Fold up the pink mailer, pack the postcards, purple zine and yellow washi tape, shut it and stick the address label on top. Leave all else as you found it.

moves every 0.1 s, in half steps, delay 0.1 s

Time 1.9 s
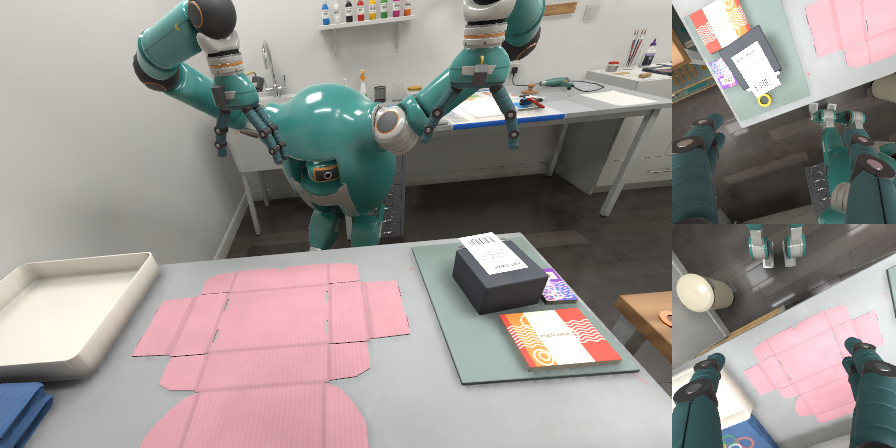C534 R451551398500600500592500461126t500425646i512574647m488574647e395514443 L557551387500600499407501538126t500575645i512426647m488426647e597518445

hold
B501498505
B504493516
B508487532
B512481546
B515477558
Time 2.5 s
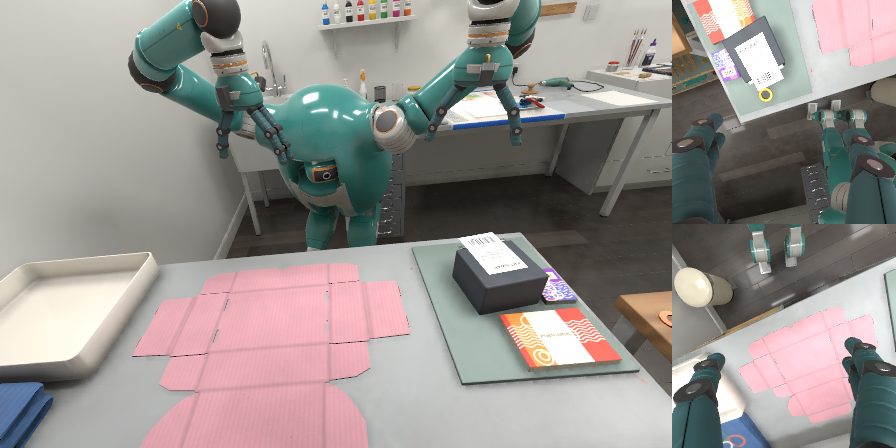C534 R455551394500600500595500470126t500425646i512574647m488574647e395514434 L561551392500600499404500529126t500575645i512426647m488426647e596518454

B517474565
B518473568
B518474568
B516476563
B514479554
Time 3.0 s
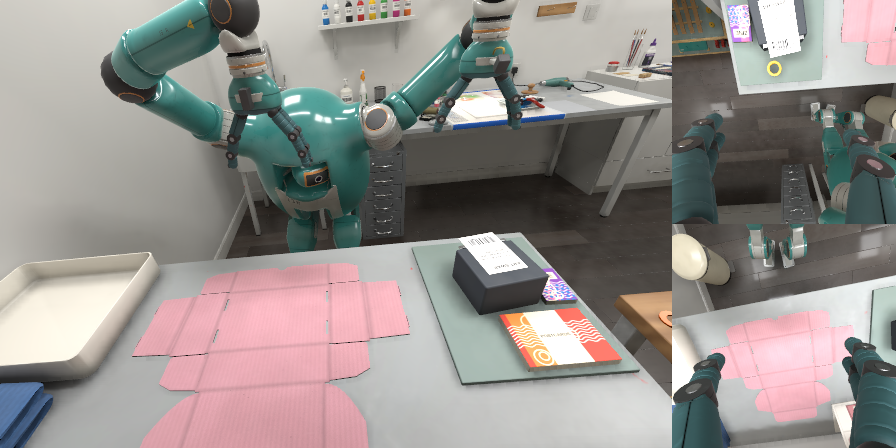C534 R466551384500600500600500494126t500425646i512574647m488574647e398514409 L569551409501600499400501505126t500575645i512426647m488426647e588518478

B511483542
B507489528
B503495512
hold
hold
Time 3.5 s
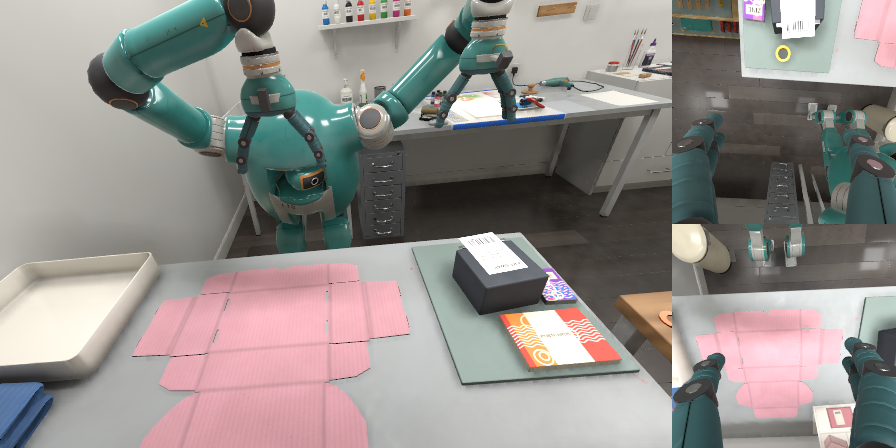C534 R470551382500600500600500504126t500425646i512574647m488574647e401514399 L571551416501600499400501495126t500575645i512426647m488426647e583518486

hold
hold
hold
hold
R503502499
R506504497499502497500
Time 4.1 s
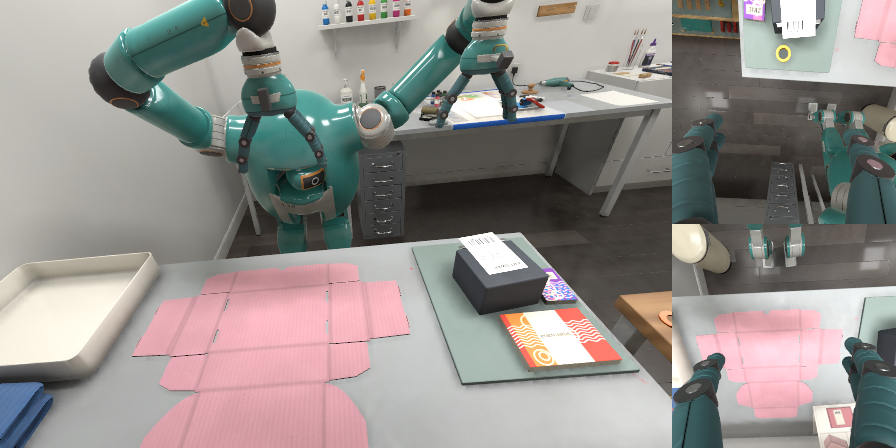C534 R471551382500600500600500503126t500425646i512574647m488574647e401514400 L571551416501600500400501496126t500575645i512426647m488426647e583518485

R511508492499504493500
R514510491498506490500
R517512489497506489500
R520512488497506489500
R524514485498508487500e495506497
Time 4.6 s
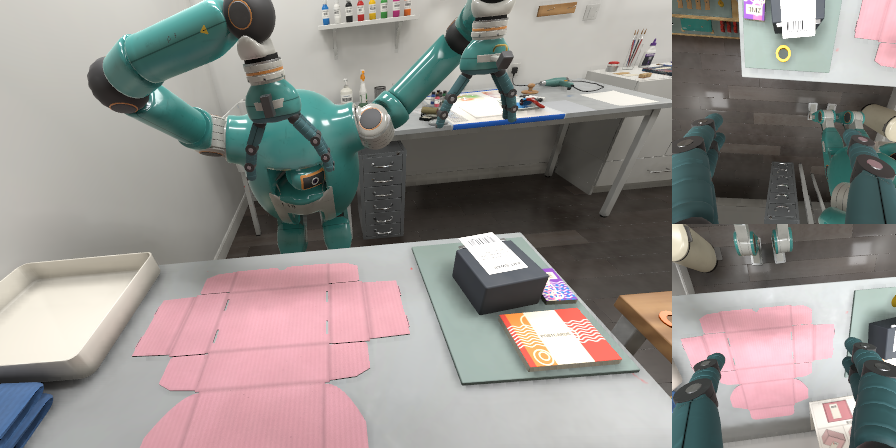C534 R475554379508600497600492498126t500425646i512574647m488574647e400516398 L571551416501600500400501496126t500575645i512426647m488426647e583518485

R529516484498510483500e495504497
R530516482497510480500e491508495
R533516481496510478500e490512493
R536518478496512478500e490514493
R537516477497512476500e491514491
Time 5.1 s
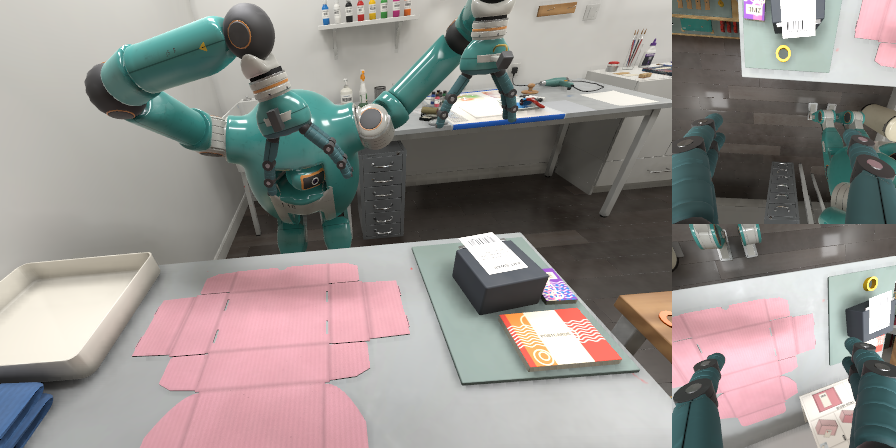C534 R483558374524597493596475490126t500425646i512574647m488574647e398518397 L571551416501600500400501496126t500575645i512426647m488426647e583518485

R540514476499514472500e489514492
R543514475498514470500e487518491
R543512475498514470500e487520491
R543508475499514468500e487520491
R543506478501512464500e485522490
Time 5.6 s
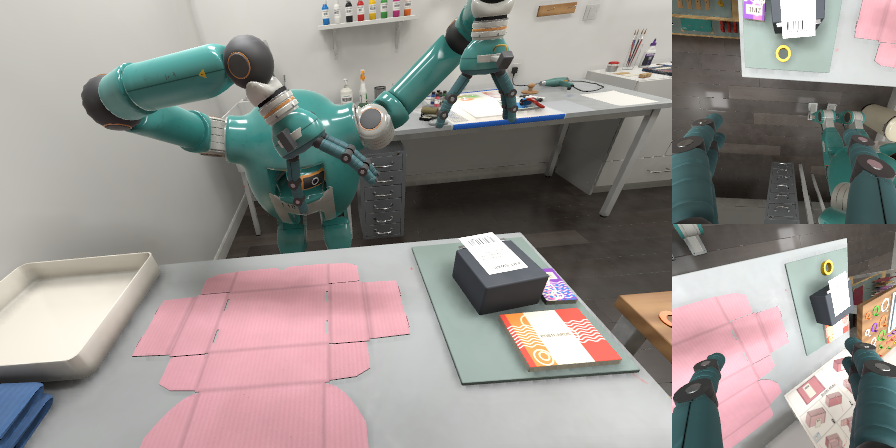C534 R495561367548587487584451479126t500425646i512574647m488574647e396522395 L571551416501600500400501496126t500575645i512426647m488426647e583518485

R543504478502512462500e482522491
R541500478503512461500e484520492
R539494482503512459500e484522492
R537490486504510457500e485526490
R534488486507508456500e484524492
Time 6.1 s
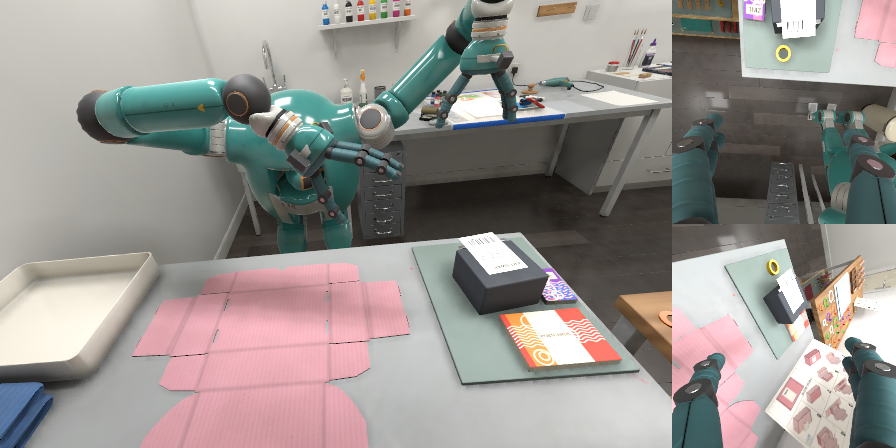C534 R508560361576562481555423468126t500425646i512574647m488574647e391530392 L571551416501600499400501496126t500575645i512426647m488426647e583518485

R530482491508506455500
R525478495509506453500
R520472501510502451500e483526493
R512466507510500451500e480522496
R505458512510498451500e482522495
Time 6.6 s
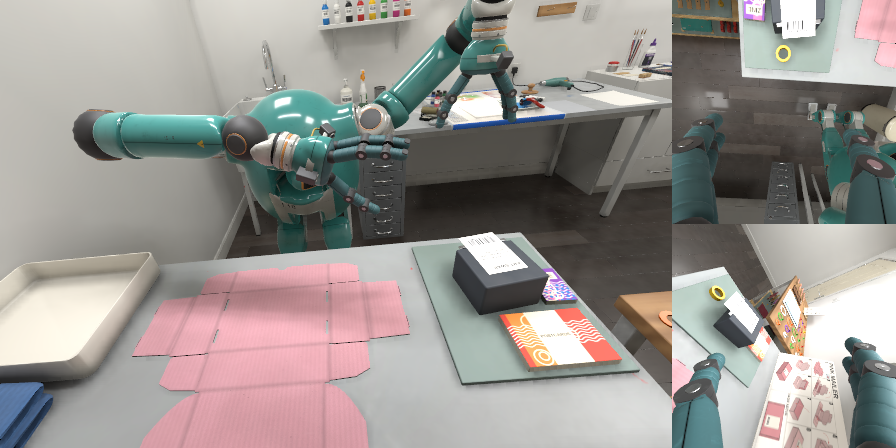C534 R515554360594529481520410460126t500425646i512574647m488574647e388535390 L571551416501600500400501496126t500575645i512426647m488426647e583518485

R497448519506494449500e480520496
R491444522505492448500e483520498
R482434526498488447500e485516499
R471426534489484447500e484512501
R465418540470482450500e489514499
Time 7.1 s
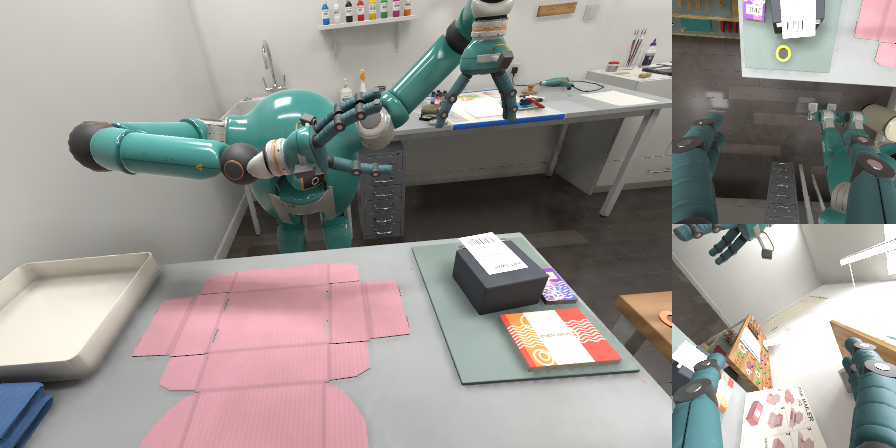C534 R511535367597477492476412459126t500425646i512574647m488574647e382540390 L571551416501600499400501496126t500575645i512426647m488426647e583518485

R469428542453484460500
R474446541446486469500
R480466539443488479500e502510496
R481482540442488485500e503516495
R480494537443488488500e503518495
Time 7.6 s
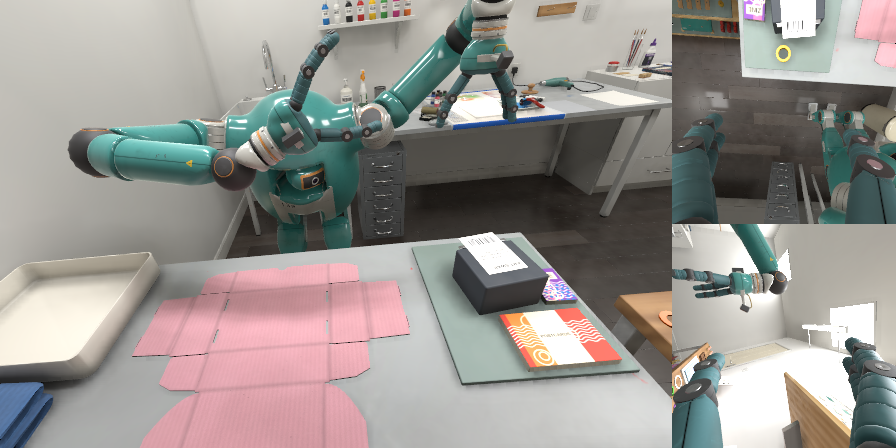C534 R504521379587457522456410499126t500425646i512574647m488574647e381544389 L571551416501600499400501496126t500575645i512426647m488426647e583518485

R481508535444488491500e505512496
R482520534445488494500e501508498
R484532530445488498500e504508497
R483542523447490502500e502512496
R483550516448490504500e502512496
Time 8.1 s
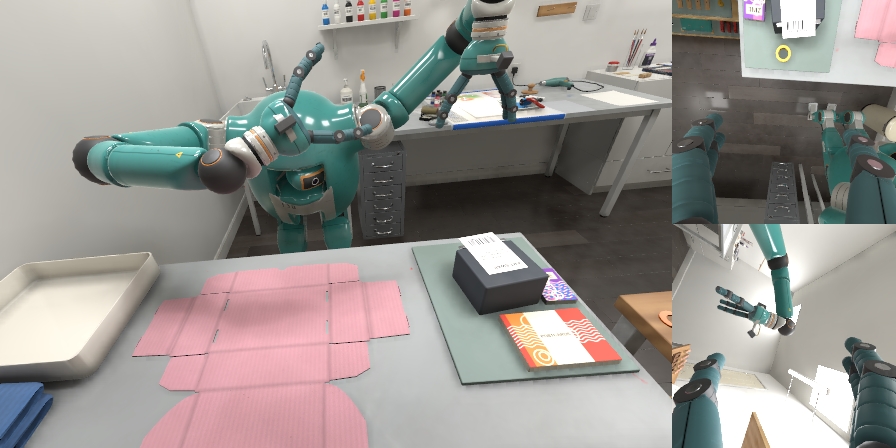C534 R499527387582470548450421535126t500425646i512574647m488574647e382546388 L571551416501600499400501496126t500575645i512426647m488426647e583518485

R483560507448490509500e505512496
R483566498451492512500e505510496
R482568491452492513500e504506497
R482572484453494516500e504506497
R480574474456496520500e502508496
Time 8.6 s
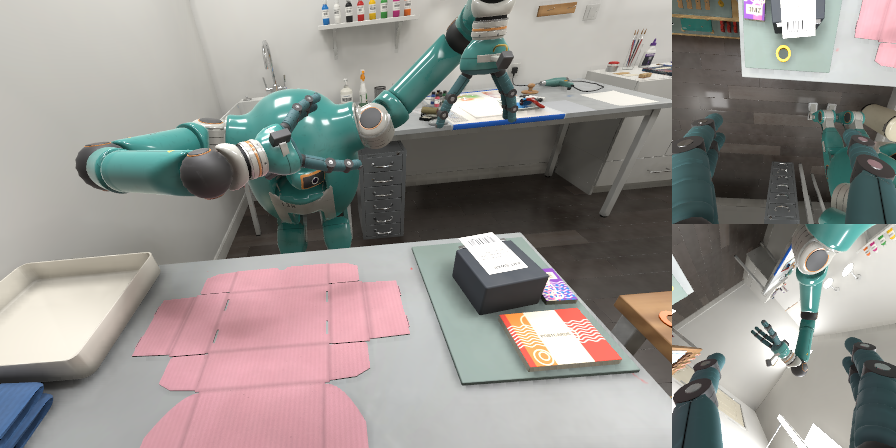C534 R494545388579504561453440565126t500425646i512574647m488574647e382549388 L571551416501600500400501496126t500575645i512426647m488426647e583518485

R477572466459498522500e502508496
R476572460461498523500e504508497 Le502502501
R471570456463500523500e503508499 Le504502497
R470566450465502524500e500508500
R467564447468504526500e504508497
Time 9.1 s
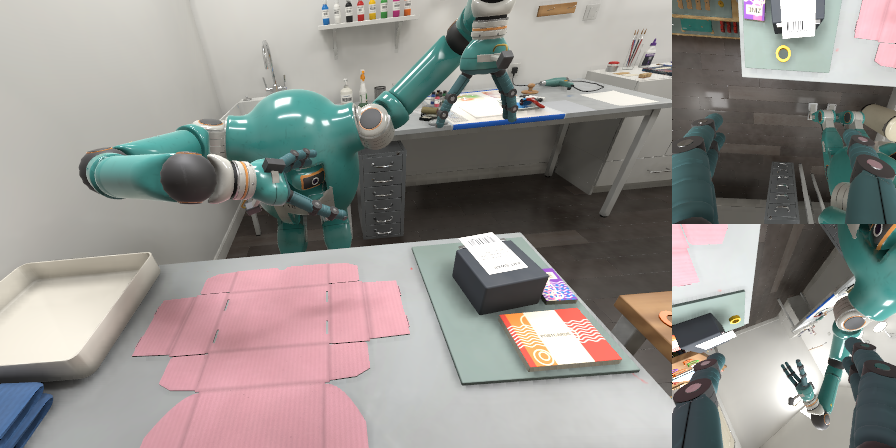C534 R486567375573546552465461585126t500425646i512574647m488574647e383553387 L571551416501600500400501496126t500575645i512426647m488426647e584518485

R465558446470504527500e503506499
R463552445471506525500e504504497
R462548444474506525500e504506497
R461546446478506525500e503504499
R460540447479508523500e501506498
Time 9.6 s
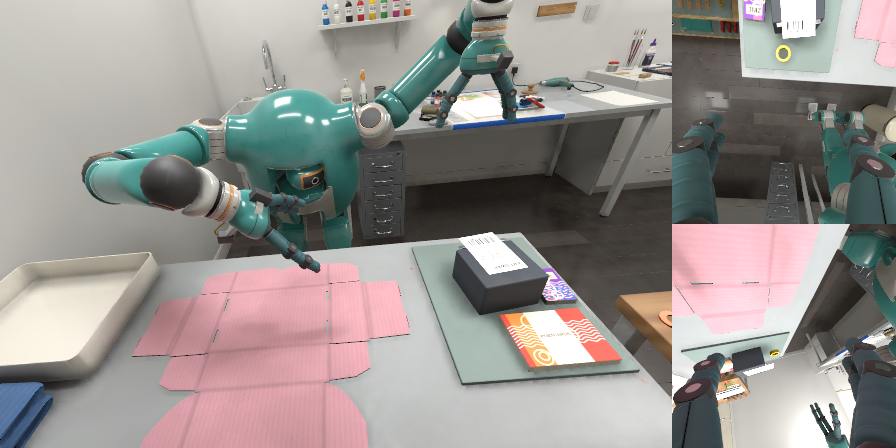C534 R477581361562570535476475594126t500425646i512574647m488574647e383554387 L571551416501600500400501496126t500575645i512426647m488426647e584518485

R461532450480508521500e501502498
R462530453482508522500e500506500
R464526456484508521500e503506499
R464522461486508518500e501504498 Le496494503
R465518464489508517500e500504500
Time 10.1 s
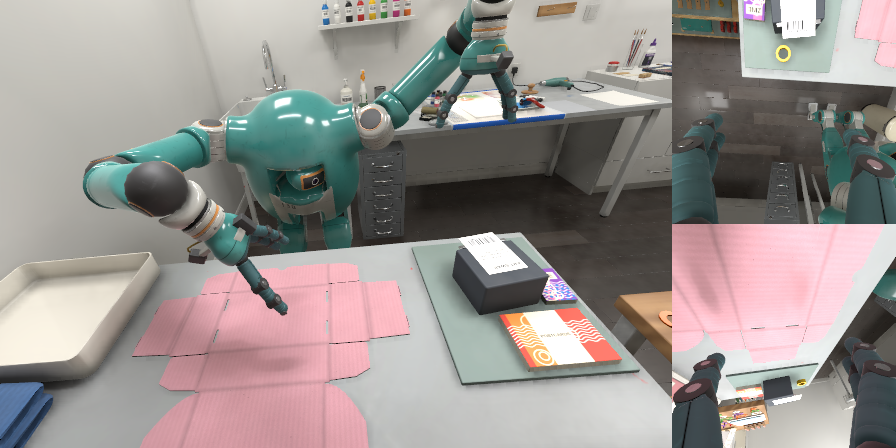C534 R466590348548586518487487598126t500425646i512574647m488574647e383556386 L571551416501600499400501496126t500575645i512426647m488426647e584519485

R468516467490508515500e500502500
R474514473491506513500e500502500
R476508476492506511500
R480508483493506510500e497502501
R483504484494504508500e500504500
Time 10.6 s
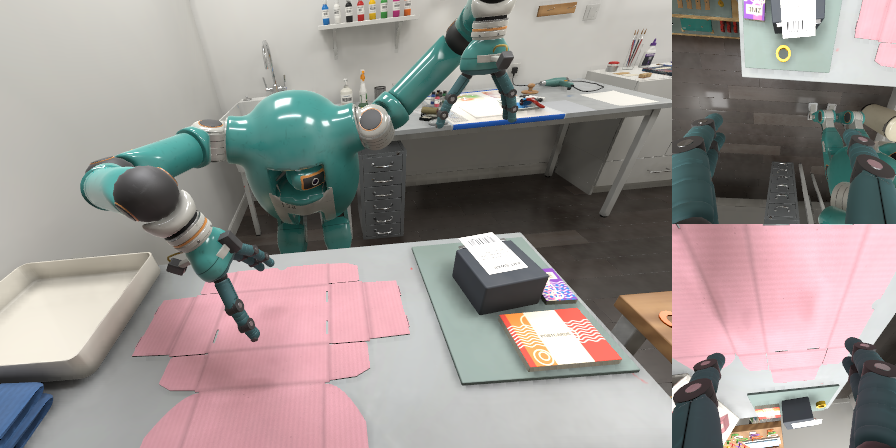C534 R457593339537593507495495600126t500425646i512574647m488574647e383556386 L571551416501600499400501496126t500575645i512426647m488426647e583518485

R488506489497502505500
R492504494498502504500
hold
R500500500
hold
hold
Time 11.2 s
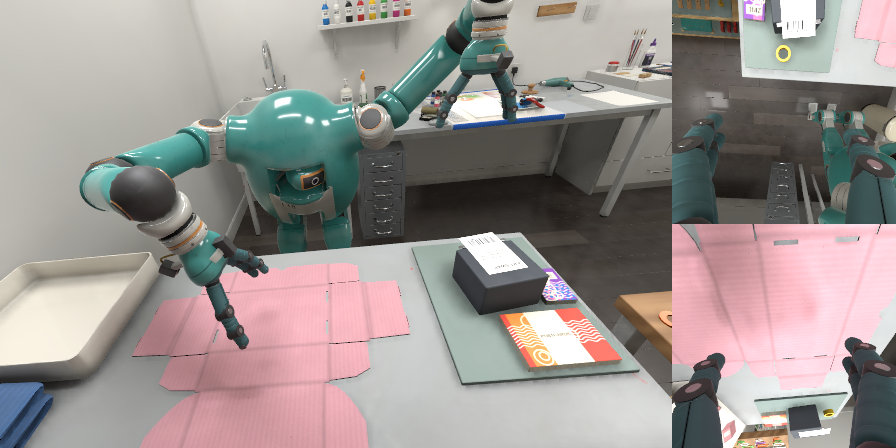C534 R455594337534594504497496600126t500425646i512574647m488574647e383557386 L571551416501600500400501496126t500575645i512426647m488426647e583518485

hold
R500500500 L502502496499500502500
L504504488497500505500
L505508478495498509500e517518484
L507510470493498512500e525526477
L509514462493498517500e528532472
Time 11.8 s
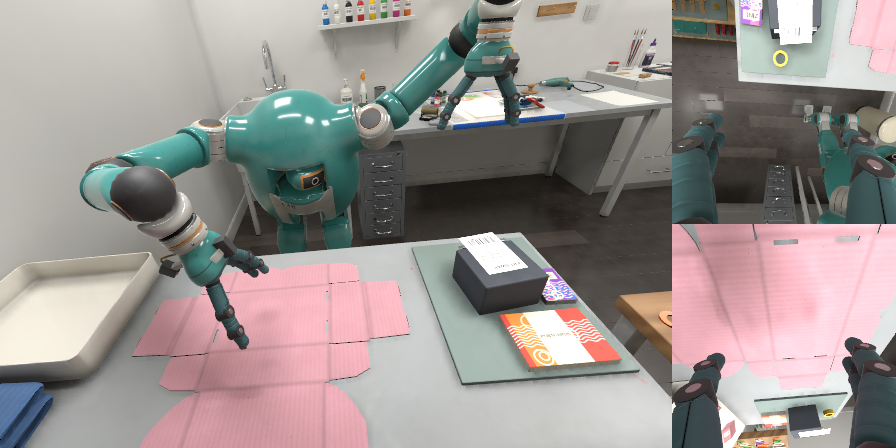C534 R455594337534594504497496600126t500425646i512574647m488574647e383557386 L572552412494600496400494495126t500575645i512426647m488426647e587521482

L507518452492498520500e530538464
L506522442491496522500e532544456
L501526433492496523500e531546446
L494530425493498526500e529550436
L488532419495498527500e524552429
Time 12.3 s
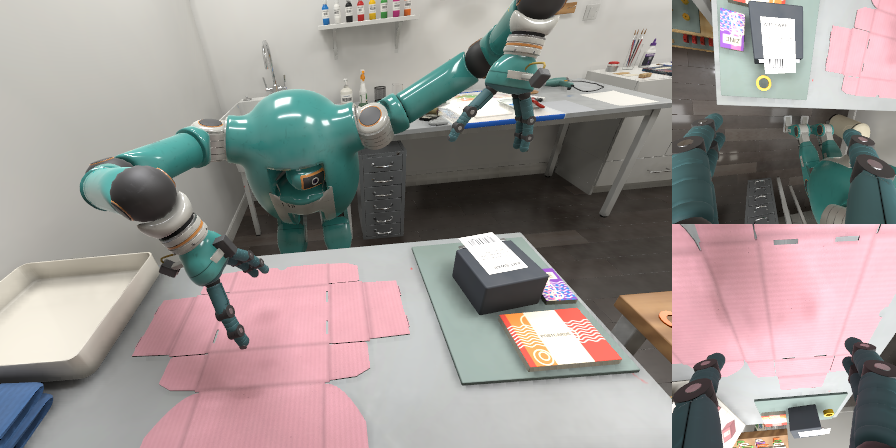C534 R455594338534594504497496600126t500425646i512574647m488574647e383557386 L572558397475596490404474493126t500575645i512426647m488426647e593531472

L478534412496498525500e515552420
L469536405497498523500e507552413
L456536403500500522500e497548406
L442534400500502521500e487540405
L429534402501502519500e477536402
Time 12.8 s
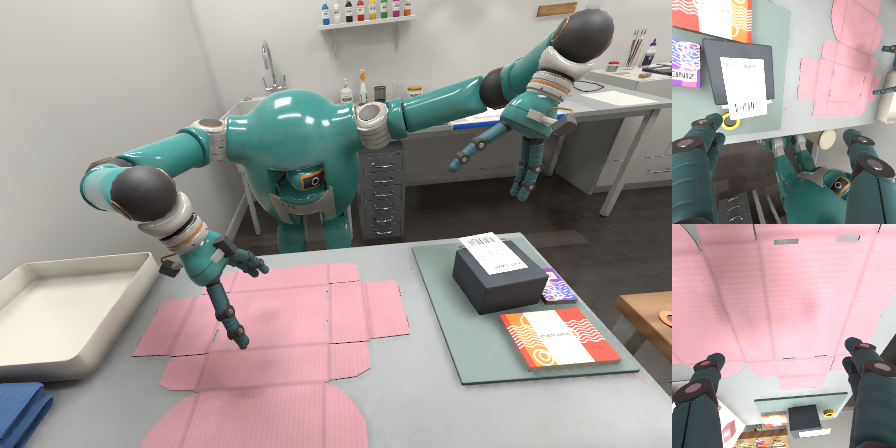C534 R455594337534594504497496600126t500425646i512574647m488574647e383557386 L563567372454588489412453493126t500575645i512426647m488426647e596545449

L421532405503502515500e466530401
L411530411503502511500e458524408
L403526418503502508500e451516409
Re500496500 L401522426504504505500e443510416
L401518435504504502500e440504425
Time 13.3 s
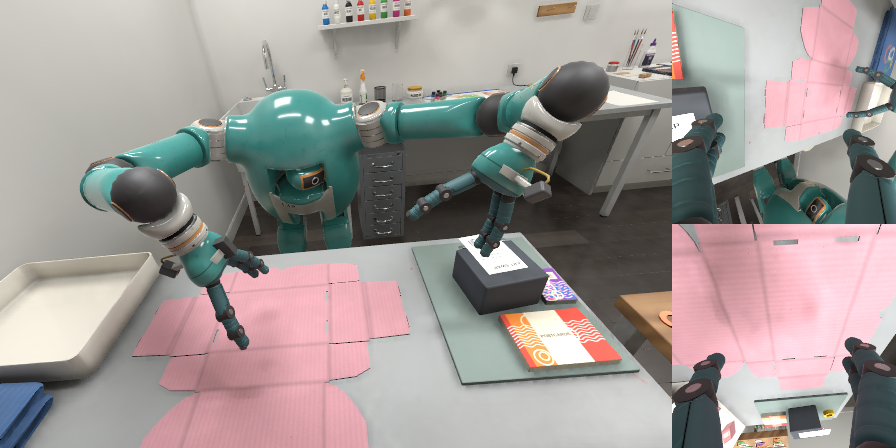C534 R455594337534594504497497600126t500425646i512574647m488574647e383556387 L535576345443582494418443494126t500575645i512426647m488426647e582553418

Re501508498 L403518444503504499500e440500433
L405510453501504498500e440496442
L414510462500504496500e442494451
Re500500500 L424506469e446490460
L433504476499502497500e454492467
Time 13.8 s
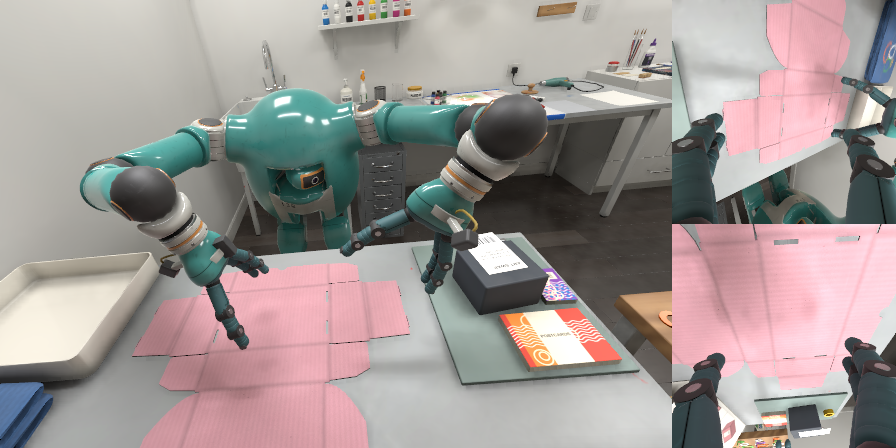C534 R455594337534594504497496600126t500425646i512574647m488574647e383557386 L511579333445583498417445496126t500575645i512426647m488426647e565552402

L446504483500502496500e461496475
L459502488e471494482
L473500491498500499500
L487500495498500499500
hold
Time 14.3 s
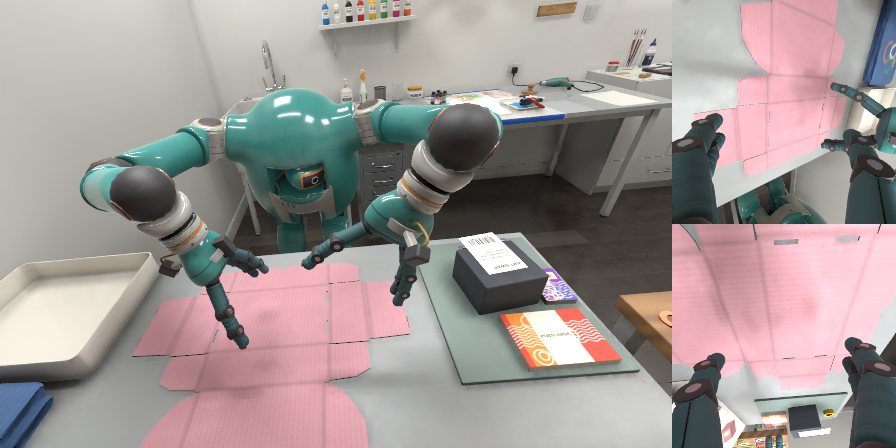C534 R455594337534594504497496600126t500425646i512574647m488574647e383557386 L501580330447585498415447497126t500575645i512426647m488426647e558550398

hold
R501504498t500502500i500498500m500498500 L500506500t500497500i500503500m500503500
R499508497t500511500i500489500m500489500 L500512500t500489500i500511500m500511500
R499510497t500512500i500488500m500488500 L501514498t500488500i500512500m500512500
R499510497t500511500i500489500m500489500 L501512498t500489500i500511500m500511500
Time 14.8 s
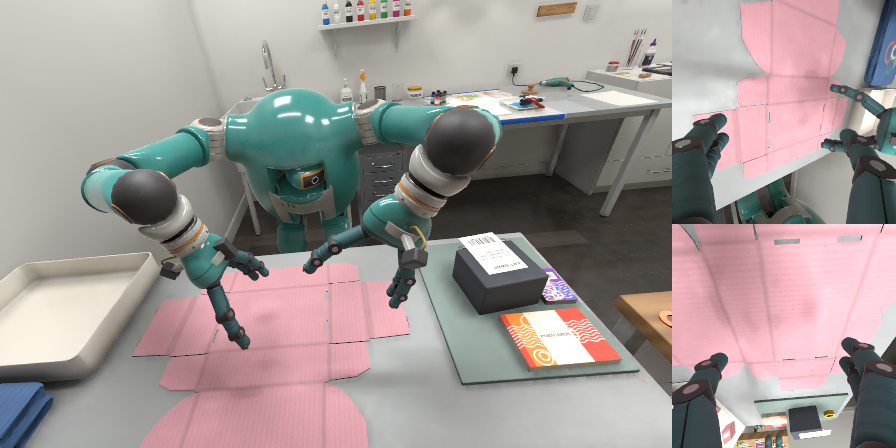C534 R455596337534594505497496600114t500434646i512565647m488565647e383558386 L501582330447585498415447497114t500566646i512435647m488435647e558551398

R502510496t500508499i500490499m500490499 L500512500t500492500i500511500m500511500
R502508496t500506500i500496500m500496500 L500512500t500494500i500511500m500511500
R499508497t500505500i500496500m500496500 L501512498t500495500i500511500m500511500
R499510497t500497500i500498500m500498500 L501512498t500494500i500511500m500511500
R499510497t500505502i500490501m500490501 L501514498t500493500i500511500m500511500
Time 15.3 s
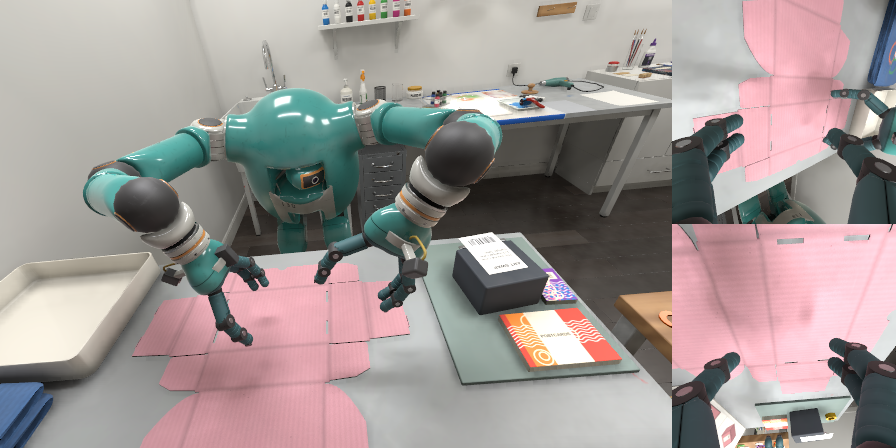C534 R455598336534594504497496600097t500443646i512557647m488557647e383559386 L501585330447585498415447497091t500557646i512449647m488449647e559553398

R502510496t500502500i500498500m500498500 L501514498t500492500i500511500m500511500
R502510496t500506500i500496500m500496500 L498512499t500492500i500511500m500511500
R501510498t500513500i500492500m500492500 L498512499t500491500i500512500m500512500
R499510497t500500499i500502499m500502499 L501512498t500491500i500512500m500512500
R499510497t500497499 L501512498t500491500i500505500m500505500
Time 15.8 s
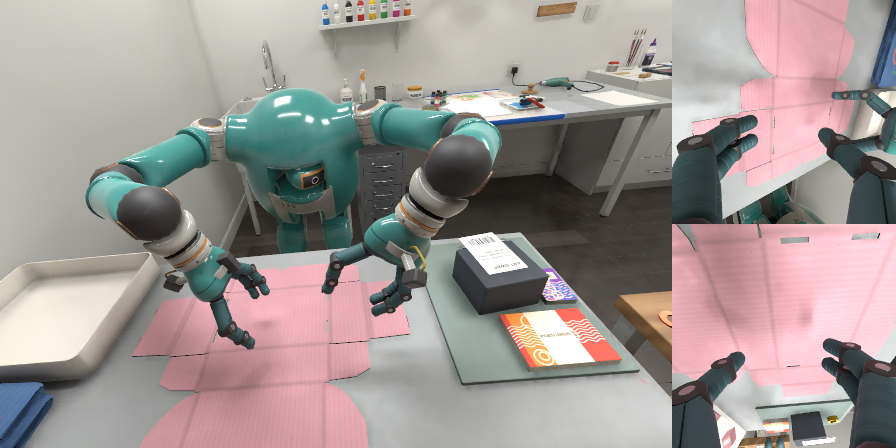C534 R455601335534594504497496600081t500450647i512548647m488548647e384560386 L501588329447585498415447497063t500545646i512465647m488465647e559555398

L501512498t500491500i500505500m500505500
L500514500t500489500
L500514500t500498499i500504499m500504499
L501512498t500491498i500509498m500509498
L499512497t500498500i500501500m500501500
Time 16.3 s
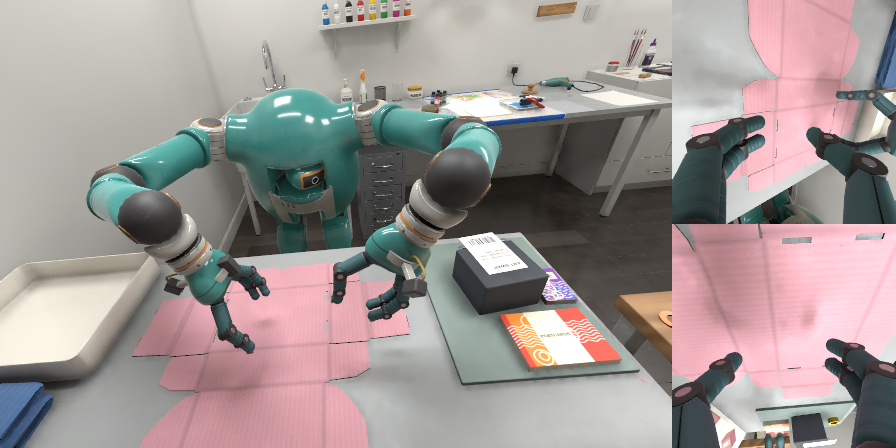C534 R455602335534594504497496600092t500445645i512553646m488553646e384561386 L501592329447585498415447497045t500534646i512472647m488472647e559556398

L499512497t500491498i500505499m500505499
L501512498t500498501i500496501m500496501
L500512500
L500514500t500501501
L501514498
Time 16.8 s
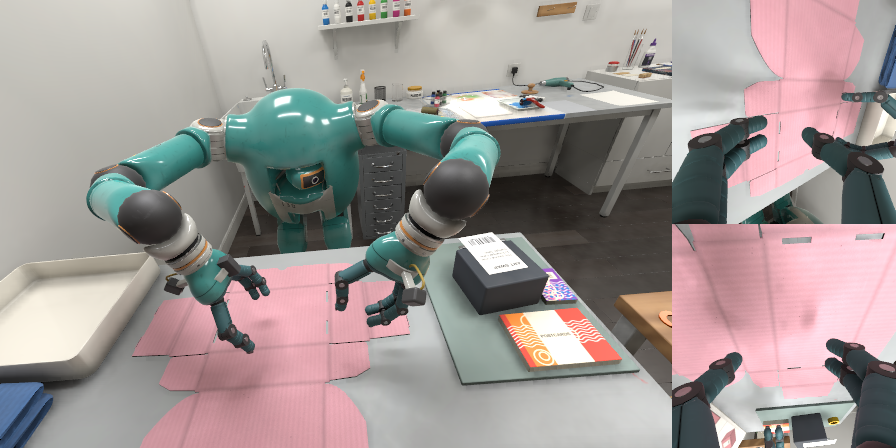C534 R455602335534594504497496600092t500445645i512554646m488554646e384561386 L501596329447585498415447497039t500529646i512473647m488473647e559558398

L501512498
L501512498
L501512498
L501512498
L498512499
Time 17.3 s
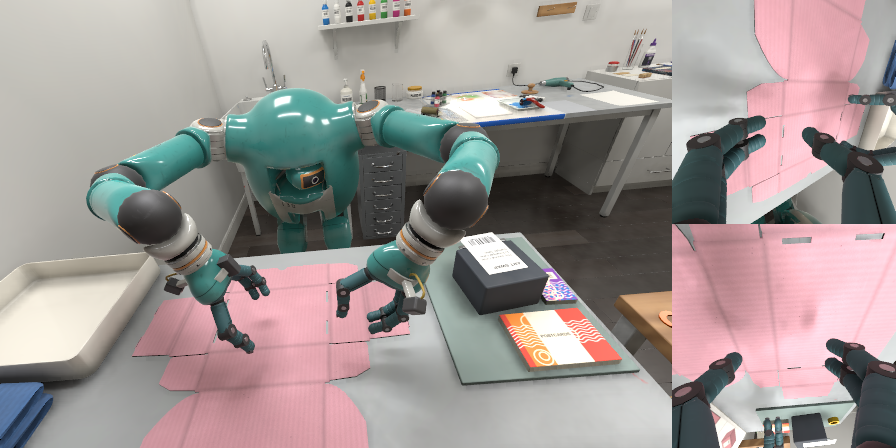C534 R455602335534594504497496600092t500445645i512554646m488554646e384561386 L501599328447585498415447497039t500529646i512472647m488472647e559560398

L498514499
L501514498
L501512498
L501512498
L500512500
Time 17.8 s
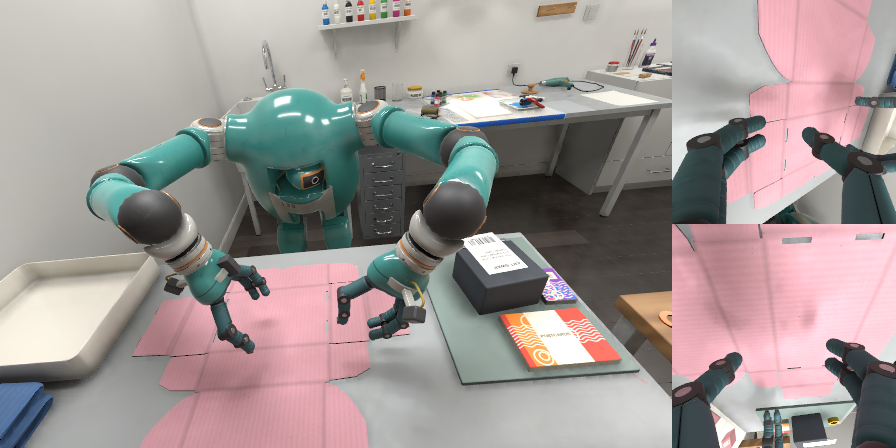C534 R455602335534594504497496600092t500445645i512554646m488554646e384561386 L501602328447585498415447497039t500529646i512472647m488472647e559561398

hold
L500502500
hold
hold
R504540497 L502536492
R507576495 L503570486
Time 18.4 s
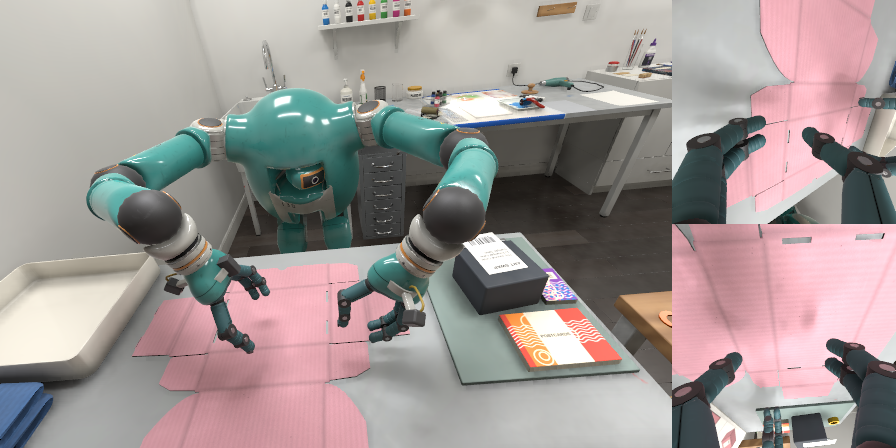C534 R456605335534594504497497600092t500445645i512554646m488554646e384562386 L501606327447585498415447497039t500529646i512472647m488472647e559564397

R505574494 L504566488
R502548496 L502536496
R499532502 L499514502
R499526502 L499506502
R499520502
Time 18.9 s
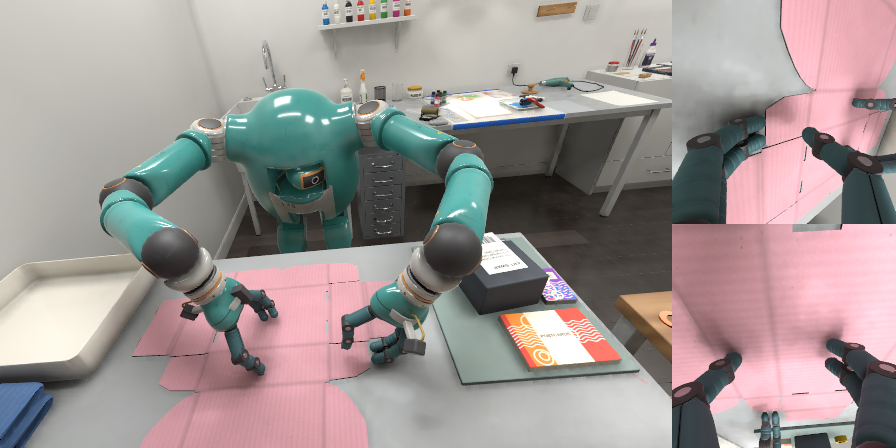C534 R456617334535594504497497600092t500445645i512554646m488554646e384568386 L501616326447585498415447497039t500529646i512472647m488472647e558568397

hold
Ri500501501
hold
Ri500501502
R499520502
L500502496
Rt500501501
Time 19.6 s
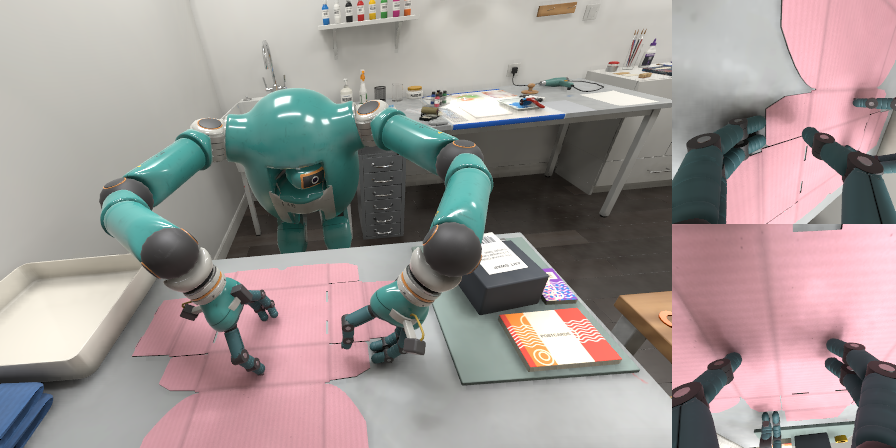C534 R456616334535594504497497600092t500444645i512554647m488554646e385568386 L502616326447585498415447497039t500529646i512472647m488472647e558568397

L499502497500502500500
hold
Ri500502501
R499522502
L501504498
R499522502 L501506498
hold
Ri500502500 L499506497i500499500m500499500
hold
Rt500501500
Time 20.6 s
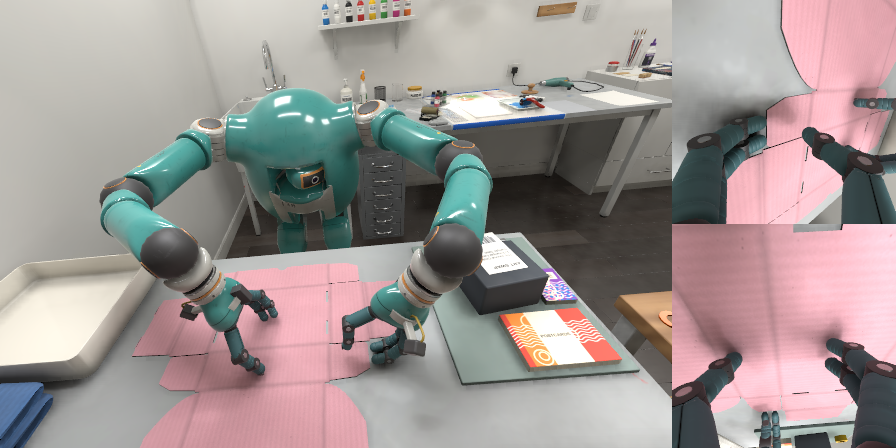C534 R456616334535594504497497600092t500445646i512554647m488554646e385568386 L502616326447585498415447498038t500529646i512473646m488473646e557569397

Lm500498500
R499524502 L496504498
R499528502 L489504499i500498501
R499530502 L483506498m500498501
L480506499i500498501m500498501
L483500498
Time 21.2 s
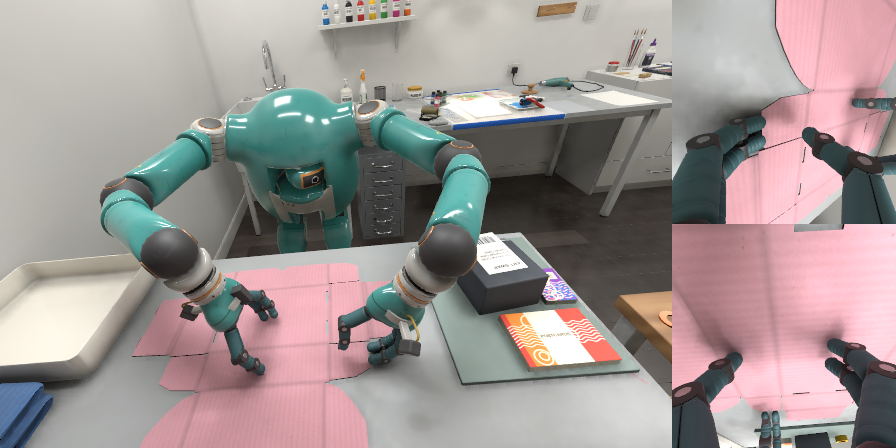C534 R456616334535594504497497600092t500445645i512555646m488554646e385568386 L500616326448585498415448498040t500529646i512471647m488471646e557568396

L485490499
L485482499
L485476499i500504499m500504500
Rt500499500 L480470499i500506499m500506499
L474464498i500508499m500508499
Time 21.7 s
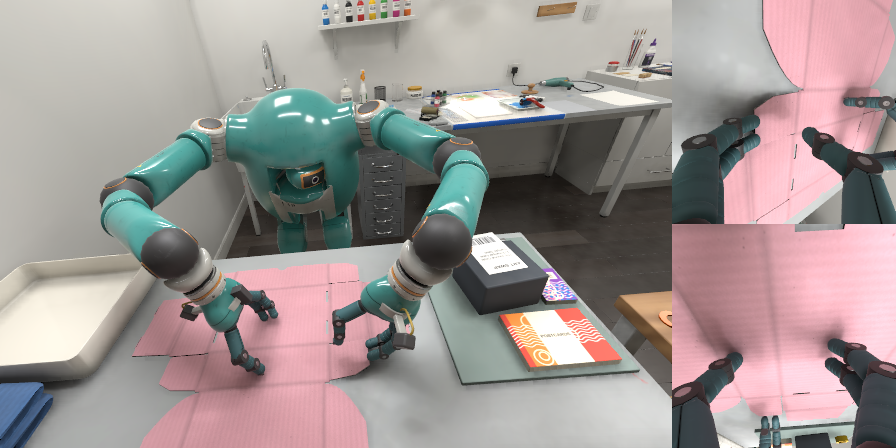C534 R456616334535594504497497600092t500445645i512555646m488554646e385568386 L498611326448586498415448498046t500529646i512465648m488465648e556566396

Ri500500501 L465464498i500510498m500510499
Rt500499501 L456464497i500511498m500511499
L447472497i500512498m500512498
R499530502502500501500i500500502 L440482498i500512498m500512499e474486489
R499530502 L440498498
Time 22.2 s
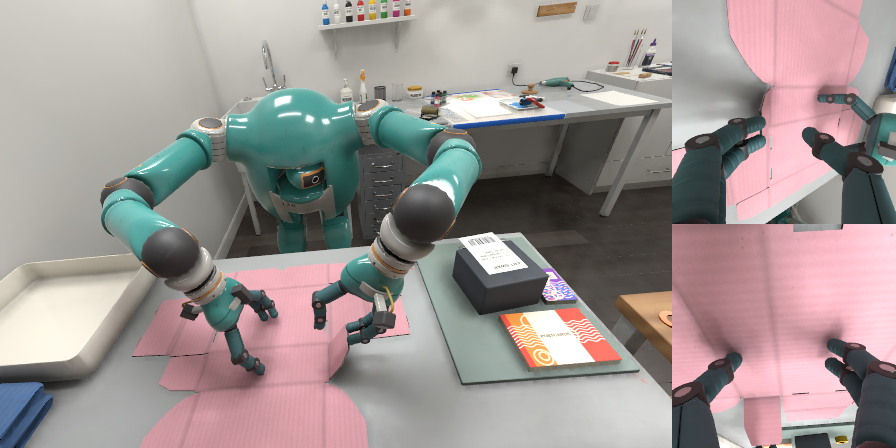C534 R456616334535594504497497600092t500445646i512554646m488554646e385568386 L490601325448585498415448498036t500529646i512475645m488475645e552561394

L445506498m500501501
L448512495i500497502m500496502
Ri500501501 L448522495i500495502m500493502
L450534496i500493502m500491502
L457548496i500491502m500490502
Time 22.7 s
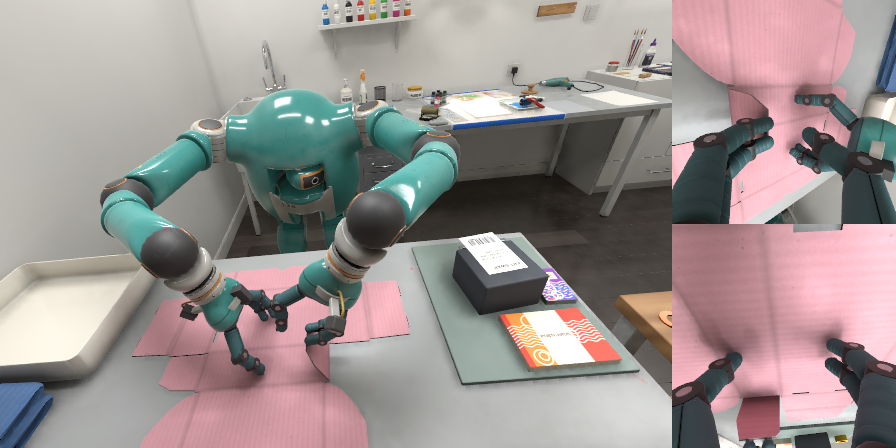C534 R456616334535594504497497600092t500445646i512554647m488554646e385569386 L475602325447585498415447498031t500529646i512481645m488481645e543561391

L462552496m500491502
Rt500499500 L468548497m500493501
L488524496496500500500
L515484497488500498500
L538460497483498493500t500498500i500501500m500502500
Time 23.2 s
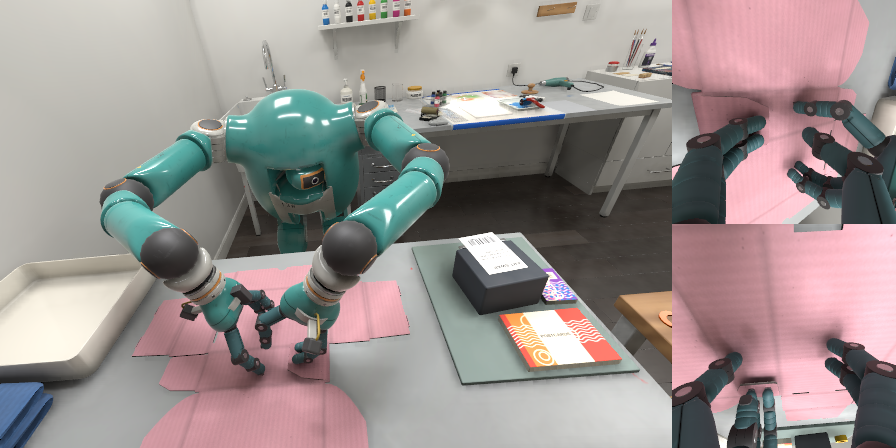C534 R456616334535594504497497600092t500445646i512554647m488554646e385569386 L469612325447585496415447500040t500529646i512472647m488470647e538566390

Rt500499500 L547464497481498488500t500493498i500505499m500507498
Ri500501500 L547480496485498481500t500488497i500509498m500511498
L543494495489496474500t500485495i500512497m500513497
L534504495492496473500t500490497i500509498m500509498
L522508493493496478500t500491497i500509498m500509498
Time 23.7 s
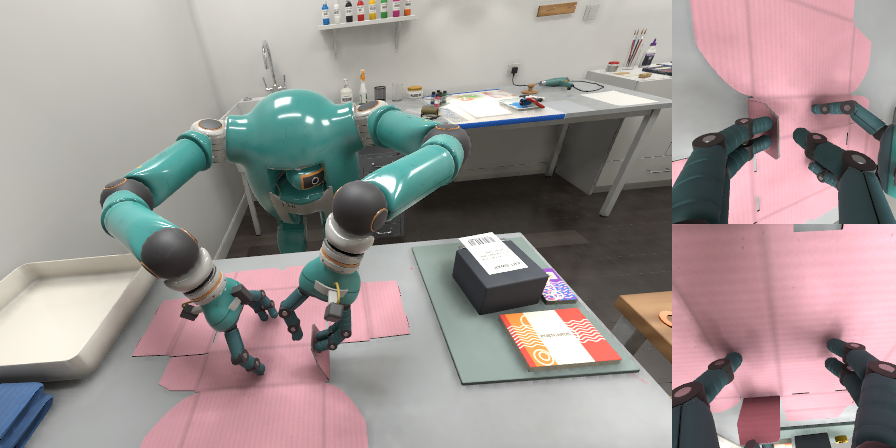C534 R456616334535594504497497600092t500445645i512554646m488554646e384569386 L482605324465592481406465504015t500514642i512483644m488482645e549557393

L513510493497496485500t500505504i500498502m500499502
L507510495498498487500t500504504i500499502m500500502
Ri500501501 L505510494497498489500t500503504i500499502m500500502
L504510493497498489500t500498501i500502501m500503501
L504510493497498489500t500496501i500503501m500504501
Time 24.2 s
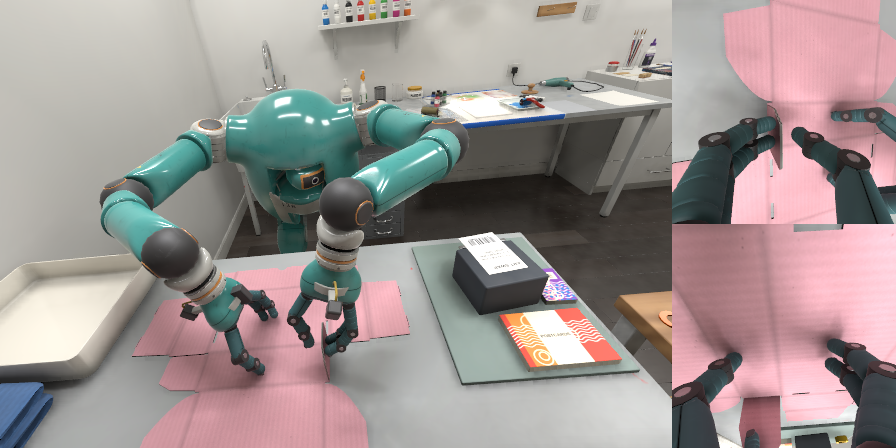C534 R456616334535594504497497600092t500445645i512554646m488554646e384569386 L484607323477595477403477503015t500516645i512484646m488484646e547555393

L505510494497496489500t500496500i500504500m500504500
L505512496498496487500t500496500i500504500m500505500
L503512495498498487500t500495500i500505500m500505500
L504510493497498489500t500495500i500504500m500505500
L505510494497496489500t500495500i500504500m500505500
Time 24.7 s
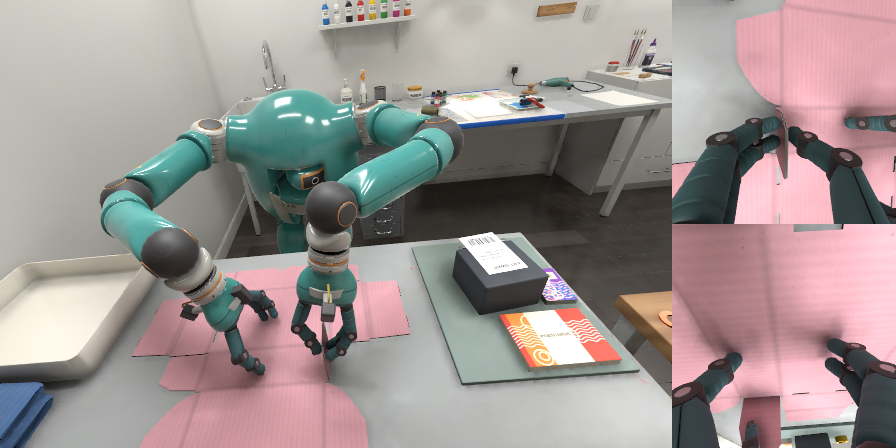C534 R456616334535594504497497600092t500445645i512554646m488554646e384569386 L486609322488596473401488501003t500509645i512489646m488490647e544554392

L505508496497498492500t500496500i500505500m500503500
Ri500501502 L502506496500500496500t500499500i500501500m500501500
Lt500494497i500504498m500505498
Lt500488494i500508496m500509496
Lt500485492i500511495m500512494
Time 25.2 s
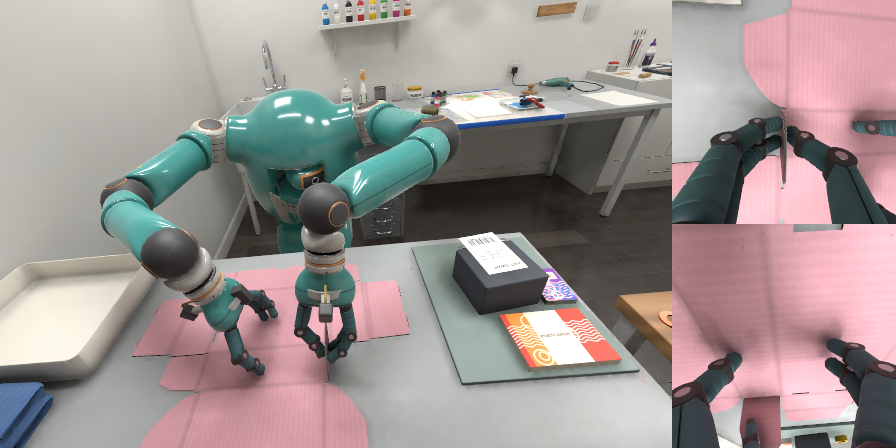C534 R456616334535594504497497600092t500445645i512554647m488554646e385569386 L486610322492596472400492500000t500507645i512491646m488492647e543553392

Ri500501501
Lm500512495
R499524502
R499516502
R499506502
R499496502
R500490500i500502500
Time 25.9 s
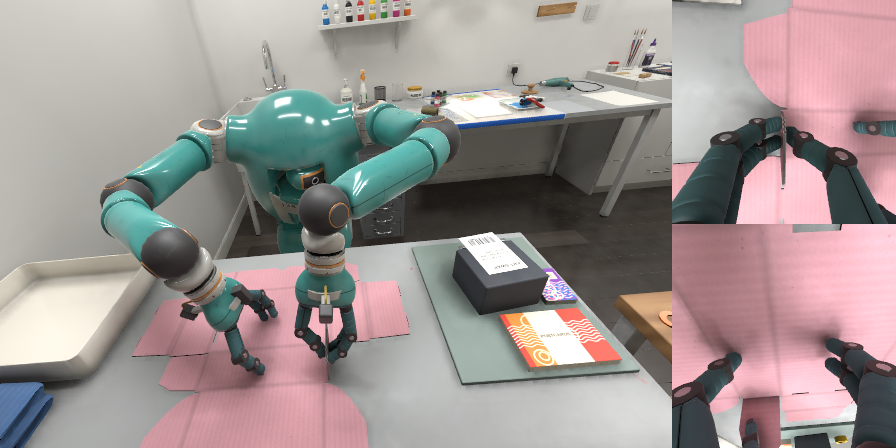C534 R456616334534594505497496600093t500444645i512554648m488554646e385568386 L486610322492596472400492500000t500507645i512492646m488492646e543553392

Ri500500499
Rt500501500
hold
hold
B495500500
B483500500
